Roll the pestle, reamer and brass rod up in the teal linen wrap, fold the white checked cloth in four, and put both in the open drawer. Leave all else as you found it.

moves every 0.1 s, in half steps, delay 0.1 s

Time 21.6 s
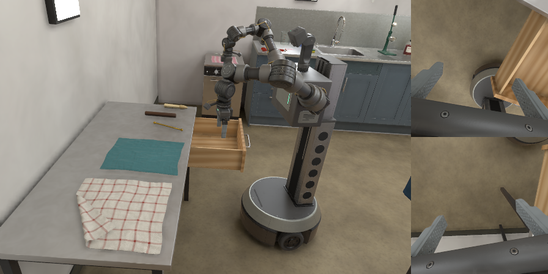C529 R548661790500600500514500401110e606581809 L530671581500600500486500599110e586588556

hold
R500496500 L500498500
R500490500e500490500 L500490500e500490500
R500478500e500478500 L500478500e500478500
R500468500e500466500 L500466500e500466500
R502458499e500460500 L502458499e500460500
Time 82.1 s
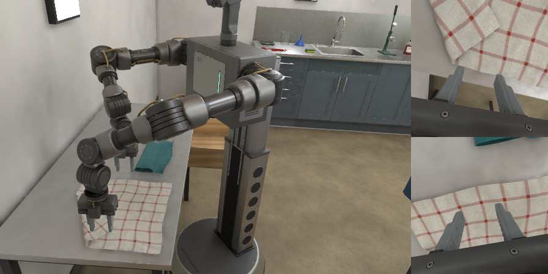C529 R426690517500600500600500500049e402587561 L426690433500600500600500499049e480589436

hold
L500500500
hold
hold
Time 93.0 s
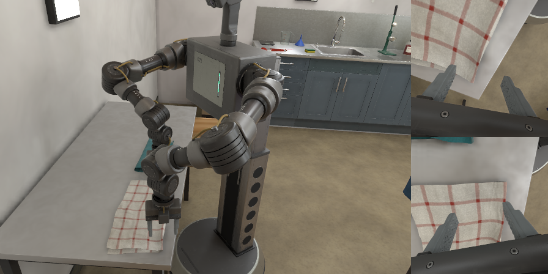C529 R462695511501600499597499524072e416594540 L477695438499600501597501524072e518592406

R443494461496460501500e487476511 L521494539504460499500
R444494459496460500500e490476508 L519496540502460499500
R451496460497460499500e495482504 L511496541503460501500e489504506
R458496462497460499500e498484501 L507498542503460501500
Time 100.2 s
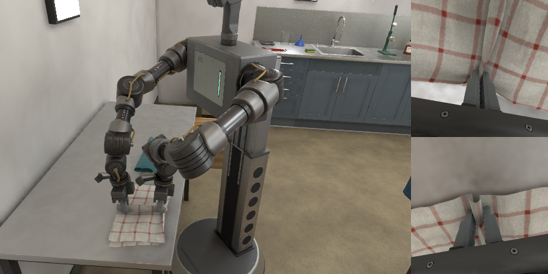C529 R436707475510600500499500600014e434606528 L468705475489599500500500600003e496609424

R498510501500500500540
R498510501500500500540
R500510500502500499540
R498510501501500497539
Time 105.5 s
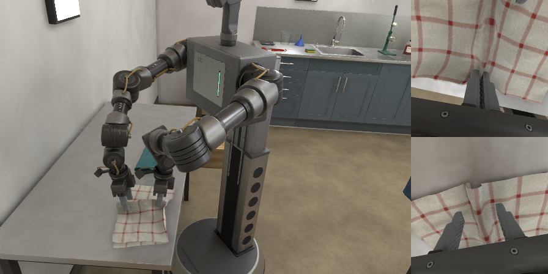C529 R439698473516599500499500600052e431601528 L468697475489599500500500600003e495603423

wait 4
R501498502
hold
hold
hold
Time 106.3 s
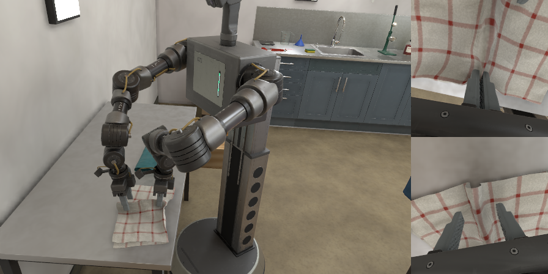C529 R439697473516599500499500600052e431601528 L468697475489599500500500600003e495603423

R508512499499500496500
R514522497500500494500
R518528496501500491500
R517524494500500494500
R511516496500500496500
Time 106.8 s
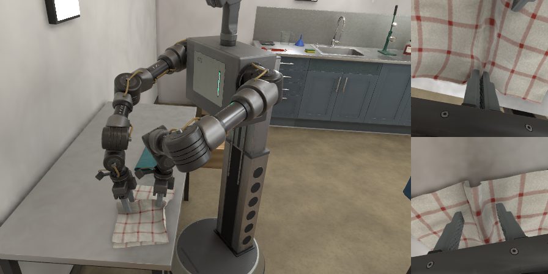C529 R442701473521598500499500600052e434605527 L468697475489599500500500600003e495603423

R504508500499500498500
hold
hold
R500498500
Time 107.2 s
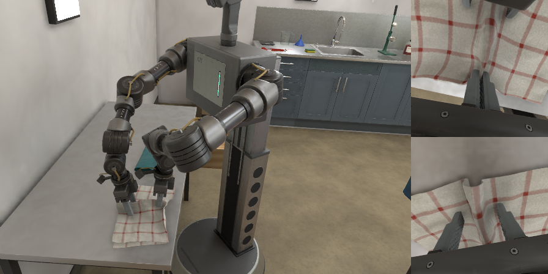C529 R442703473522598500499500600052e434606527 L468697475489599500500500600003e495603423

R500500500500500500460
R500502500500500500460
R500502500500500500460
hold
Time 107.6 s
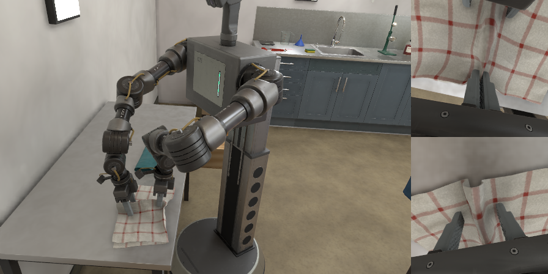C529 R442703472522598500499500600052e434606527 L468697475489599500500500600003e495603423

hold
hold
hold
R500500500500500500461
hold
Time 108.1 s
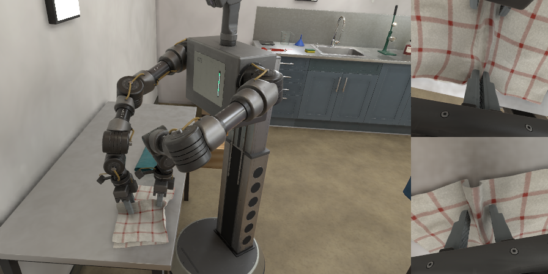C529 R442703472522598500499500600012e434606527 L468697475489599500500500600003e495603423

hold
hold
hold
hold
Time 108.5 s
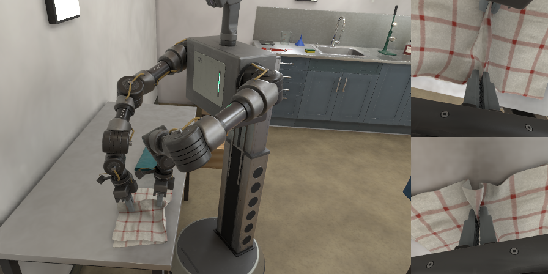C529 R442703472522598500499500600004e434606527 L468697475489599500500500600003e495603423

R499476503 L500478500
R500450504501500502500 L500454500
R498418507 L498426501499500503500
R500400511500500504500 L501410502500500504500e493424492
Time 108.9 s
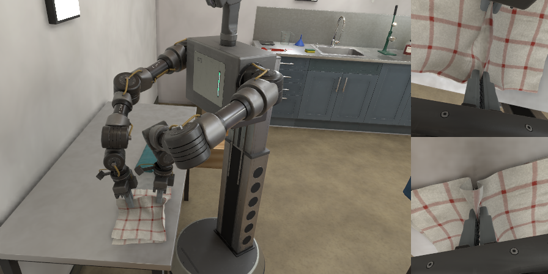C529 R442692473521598500499500600004e430600529 L467687475488599500500500600003e494597422

R497388510e460418519 L500402500e489396498
R497388510501500504500 L498400501501500502500e492392501
R493388509501504502500 L492396501501502502500e502398499
R488390509500508500500e478414521 L487396500500506500500e507406502
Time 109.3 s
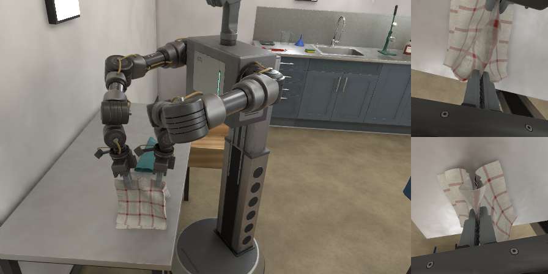C529 R441670475518598499501501600004e423584533 L467667475486599500501500600003e493577422

R477396513500510500500e479418525 L477398500500510500500
R465406515502512499500e484420525 L464406501500512500500
R458430520502518499500e481438530 L456428501500518500500
R450448521500522500500e478454534 L448448502500524500500
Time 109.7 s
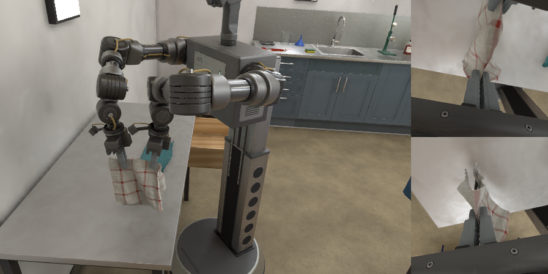C529 R435654478518598498509500600004e418568538 L461651475486599501509500600003e495562423

R446464520499524498500e473474538 L441466503500526500500
R442472522499524498500 L437472502500524500500
R444478523500522500500 L439476503498522501500
R452480520500520500500 L450480504498518501500
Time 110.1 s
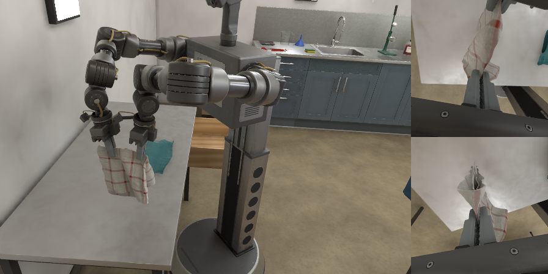C529 R424648482518598495525500597004e413564545 L449645475487599504525500597003e493558426

R473486512 L469488503500512500500
hold
R500500500 L499500498501500502500
hold
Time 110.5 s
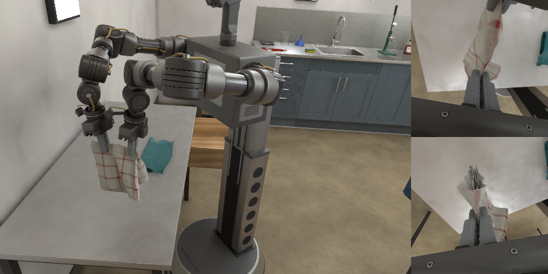C529 R421646483518598494530500595004e412563548 L445643475487599504530500595003e492557428

hold
hold
hold
hold
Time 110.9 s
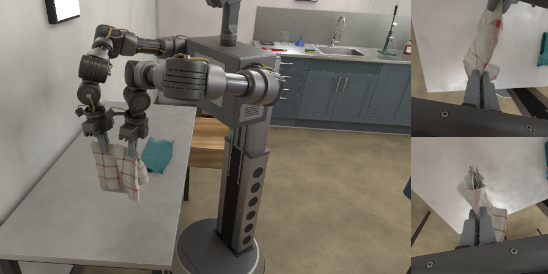C529 R421646483518598494530500595004e412563548 L445643475486599504530500595003e492558428

hold
hold
hold
hold
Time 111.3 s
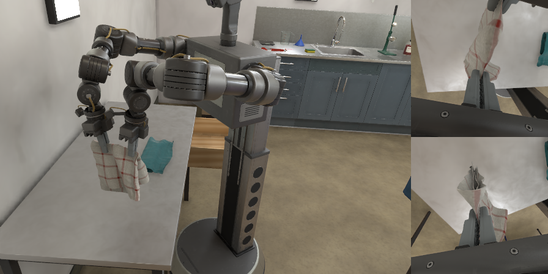C529 R421646483518598494530500595004e412563548 L445643475486599504530500595003e492558428

hold
hold
hold
hold
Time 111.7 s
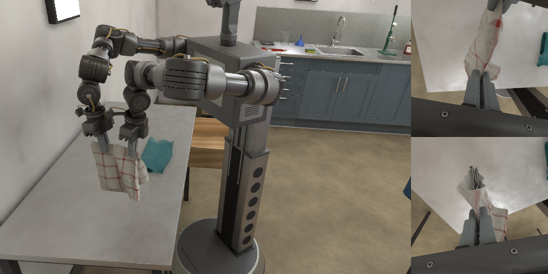C529 R421646483518598494530500595004e412563548 L445643475486599504530500595003e492558428

hold
hold
hold
hold
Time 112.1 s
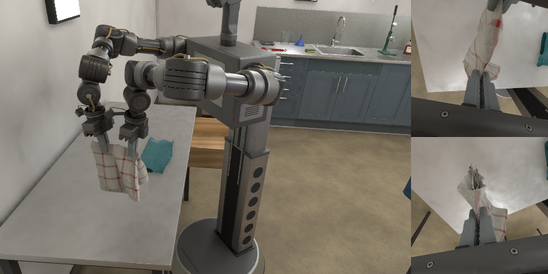C529 R421646483518598494530500595004e412563548 L445643475486599504530500595003e492558428

B499500498
B495500493
B490500485
B484500476
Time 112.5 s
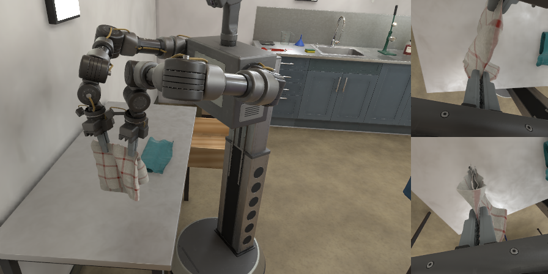C529 R421646486518598494532500595004e413564551 L445644478487599505532500595003e491558430

L503496508 B479501468
R502498506500502500500 B473501461
B468501454
R501498504 B465502449
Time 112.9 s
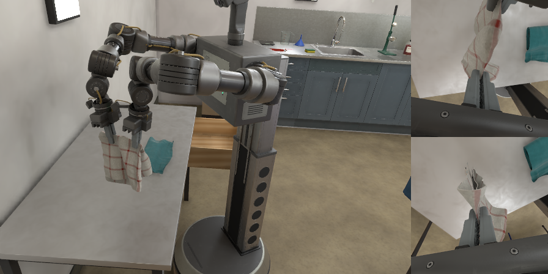C529 R424646509517598492545500589004e423564570 L447643498487599506544500590003e486558441

L503498501500502500500 B461502441
B456503436
B452503432
R503498503 B449503427
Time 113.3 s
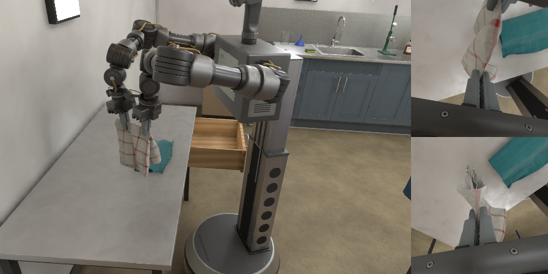C529 R434646541515598489562500579004e445564601 L454643526489599509562500579003e482558462

B448504425
L502500499 B446504420
B445504421
B443504419
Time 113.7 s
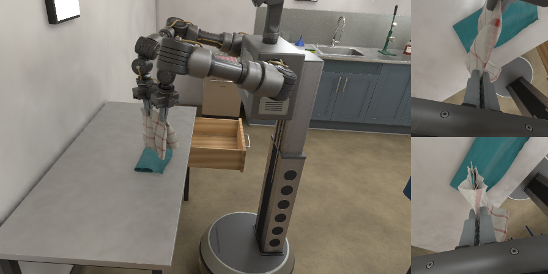C529 R452646573512598486577500564004e479564631 L468643553491599511577500564003e482558488

B443505417
R504496499501500502500 B443505417
B444505421
R499500498 B445504423
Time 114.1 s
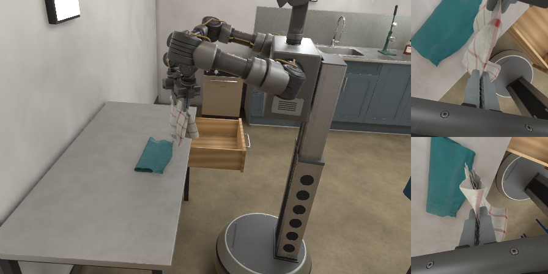C529 R481646605508598483590500543004e522563655 L492643582494599513591500542003e489558515

B448504426
B450504428
B452504431
B455504436
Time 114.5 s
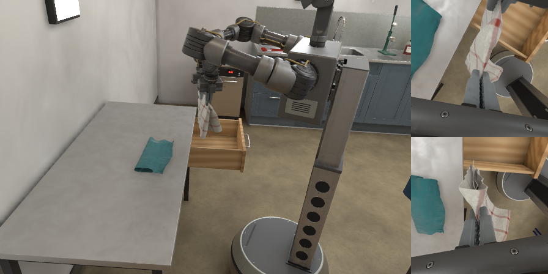C529 R513646625504598482598500521004e565563665 L519643600497599514598500521003e501558536

B460503443
R499500496 L497500497 B464503449
B468502455
R495502498 B472502462
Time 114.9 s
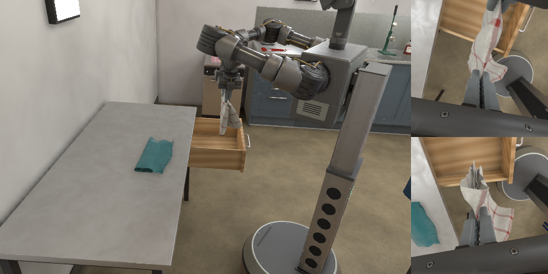C529 R540646636500598482600500505004e597563666 L541643610499599514600500504003e512558550

B477502470
R498500501 B483501477
B488501484
R495502498 L497500497 B494501491
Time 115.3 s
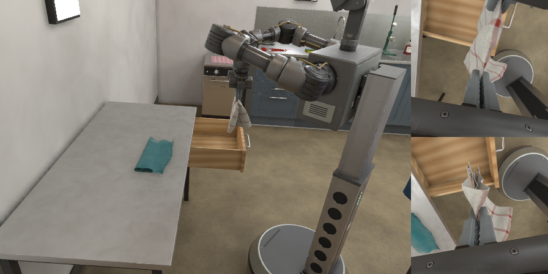C529 R553646638499598482600500497004e612564665 L552643613500599514600500496003e519558555

L495502498 B500501496
B510501498
B521501496
B533501492
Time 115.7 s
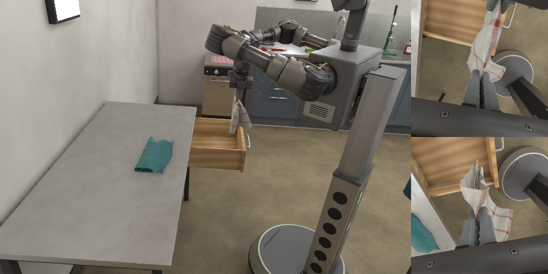C529 R549645639499598482600500498004e607564666 L548643613500599515600500498003e516558556

B543500489
B551500490
B556499491
B560499492
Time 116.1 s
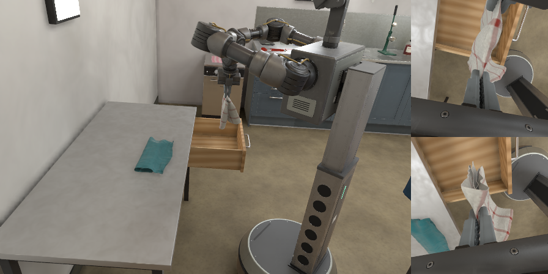C529 R533646655499598482600500497004e593564681 L532643629500599514600500497003e500558571

B562499494
B562499495
B559499495
B555499496
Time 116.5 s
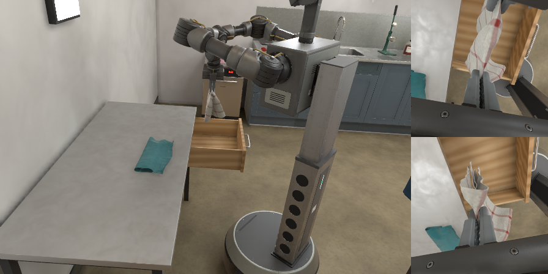C529 R512646675499598482600500496004e573564699 L511643650501599514600500496003e480558590

B546499497
B537499497
B527499498
B515499499
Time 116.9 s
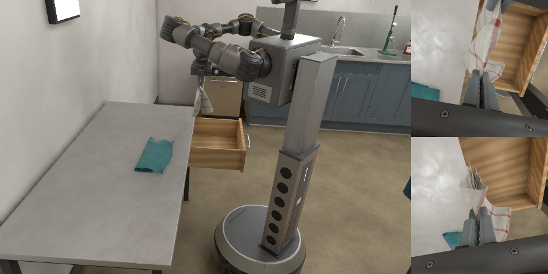C529 R501646686499598482600500496004e562564710 L500644661501599514600500495003e467558602

hold
hold
hold
hold
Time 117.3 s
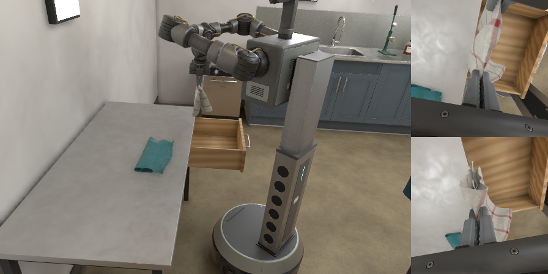C529 R502646686499598482600500496004e561564711 L501643660501599514600500495003e467558603

hold
hold
hold
R502498499
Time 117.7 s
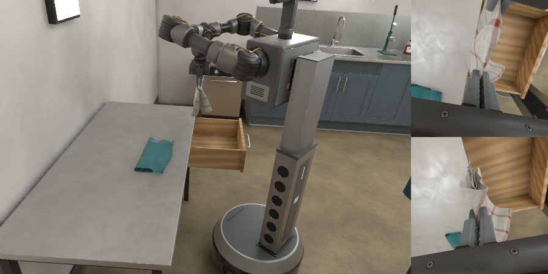C529 R501646686499598482600500496004e561564711 L500643660501599514600500495003e466558603

hold
hold
hold
hold
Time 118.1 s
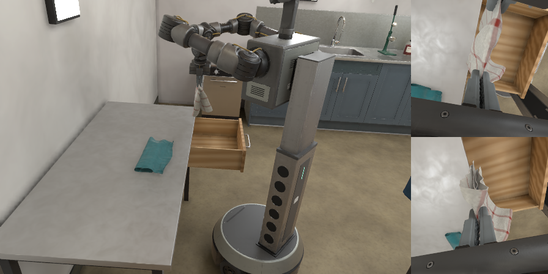C529 R501646686499598482600500496004e561564711 L500643660501599514600500496003e466558603

hold
hold
hold
hold
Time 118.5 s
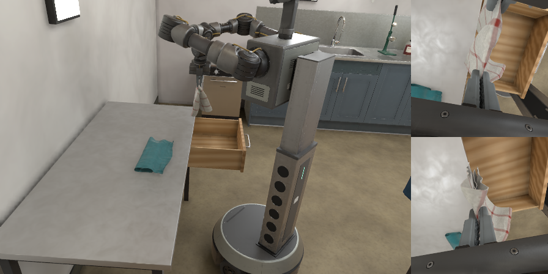C529 R501646686499598482600500496004e561564711 L500643660501599514600500495003e466558603

hold
hold
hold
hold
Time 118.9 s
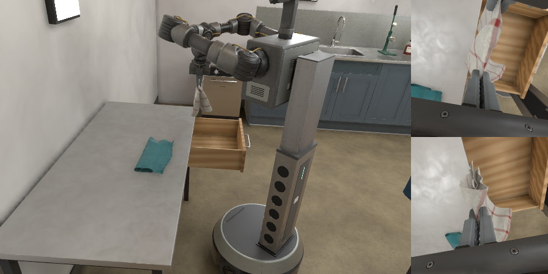C529 R501646686499598482600500496004e561564711 L500643660501599514600500495003e466558603

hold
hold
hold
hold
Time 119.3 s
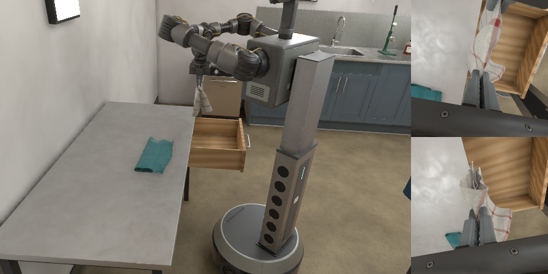C529 R501646686499598482600500496004e561564711 L500643660501599514600500495003e466558603

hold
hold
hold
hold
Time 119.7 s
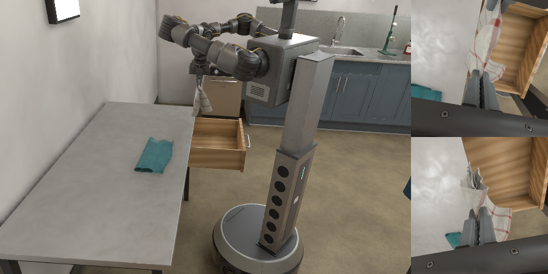C529 R501646686499598482600500496004e561564711 L500643660501599514600500495003e466558603

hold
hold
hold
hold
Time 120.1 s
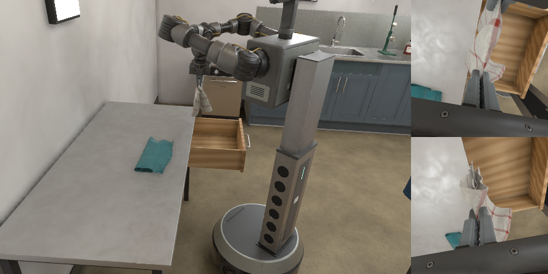C529 R501646686499598482600500496004e561564711 L500643660501599514600500495003e466558603

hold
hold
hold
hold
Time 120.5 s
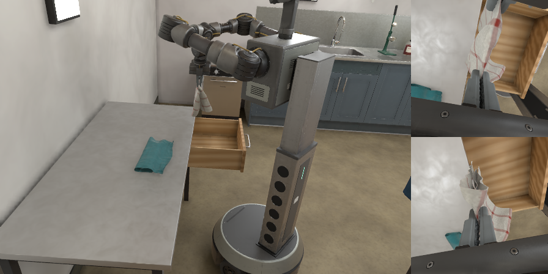C529 R501646686499598482600500496004e561564711 L500643660501599514600500495003e466558603

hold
R519520499499500498500 L521520499499500498500
R542542497 L542542497
R563564498499500496500 L563564496500500496500
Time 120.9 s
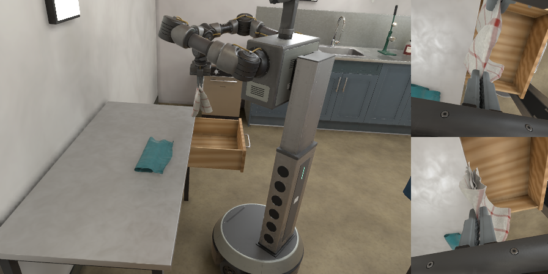C529 R506651685500598482600499496004e563566714 L505649660502599514600499496003e467561605

R574574498500500494500 L574574498500500496500
R581582495500500494500 L581582495500500494500
R581582494500500494500 L581582494500500494500
R581582494500500494500 L581582494500500494500e528568547
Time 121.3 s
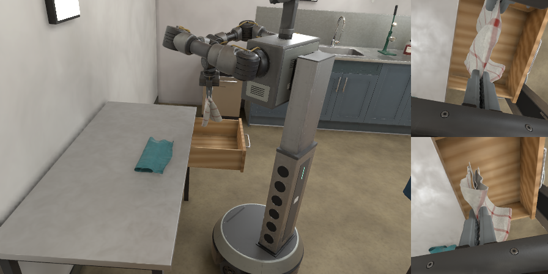C529 R522668685504598482600495496004e569577723 L521665659506599514600495496003e471574614

R581584494500500494500 L583582493500502494500e535570549
R581582495498502494500 L581582495500502494500e538570544
R584582497500502494500 L583582495500500494500
R580572496500500494500 L580572496500500494500
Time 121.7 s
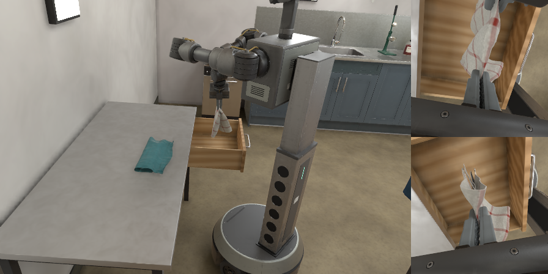C529 R538684684508598481599491495004e576589729 L537681658510599513599491495003e479588624

R577564495500500494500e532542518 L577562495
R575552496e532532518 L574552494500500496500
R571544495499500496500e534530517 L573544494500500496500
R567542497499500496500 L566544495500500496500
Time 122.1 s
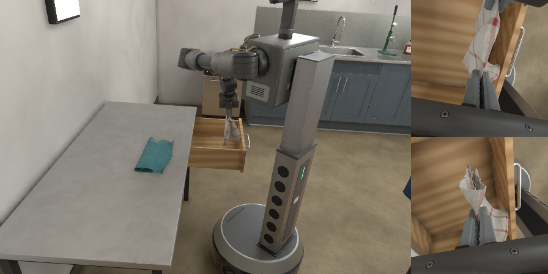C529 R551693683511598481599488495004e583596732 L550690658512598513599488495003e488600630

R557548498500500496500 L556546496500500496500
R521552499 L521552499
R481554501500500500500 L481554501501500502500
R449552502500500504500 L449552502501500504500
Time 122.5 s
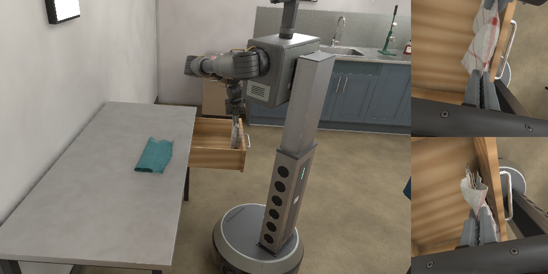C529 R557703683512597481599487495004e585604732 L556701657513598513599487495003e492609630

R434548501501500508500 L435548503500500506500
R424544503502500510500 L422544503502500510500e472506476
R416542503503500514500 L418542503501500515500
R410550506504500518500 L410550504503500518500
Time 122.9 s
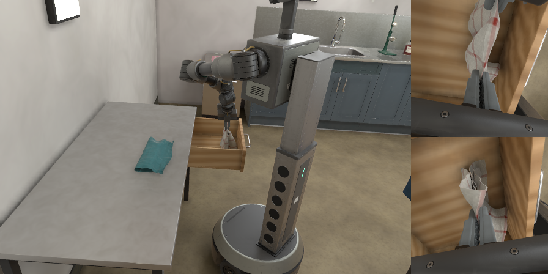C529 R542713684506598481600493496004e579610725 L541710658507599514600494495003e487611626

R406560505506500521500 L407562502501500521500
R410576504505500524500 L409576502501500521500
R419582505506502523500e477554449 L418580503501500521500
R434582505505502519500 L432582502501500519500e512554481
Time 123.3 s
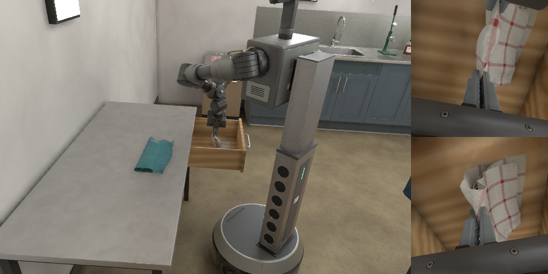C529 R523729684491598485600508495004e573620716 L521726659492599514599509495003e486618621

R446574505504500518500 L448574502502500516500e515558477
R458562503504500516500 L460562500500500513500e514556475
R465552502504500511500 L467552502502500510500e513548478
R468546501503502509500 L470546500502500510500e516538486
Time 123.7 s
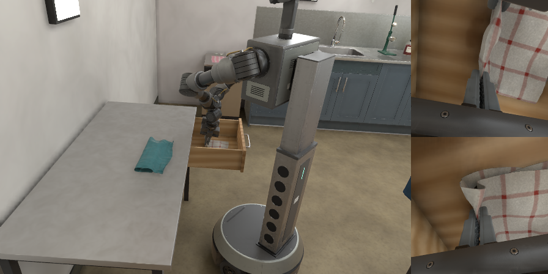C529 R515740685483598487599516496004e570629706 L514738659484598514598517495003e489629617

R475542501503500509500 L475540501501500508500
R485526501 L485524501
L496508501501500502500
hold
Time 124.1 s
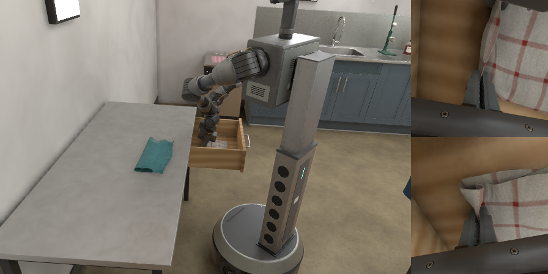C529 R511745685479597488598521496005e569633701 L511743659480597515598521495004e491632616

hold
hold
hold
R504504499497500499523 L500498500500500500525
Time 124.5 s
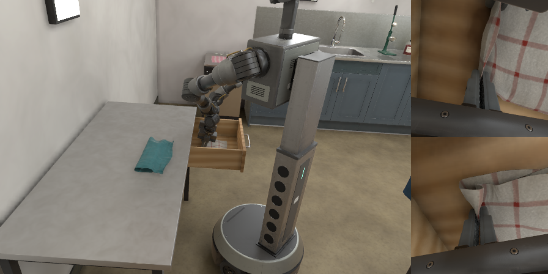C529 R511745685479597488598521496005e569633701 L511743659480597515598521495004e491632616

R504502499 L500496500
R502502499 L500494500
R500494500501500502500 L498492501
R496486500501500508500 L494488500500500506500
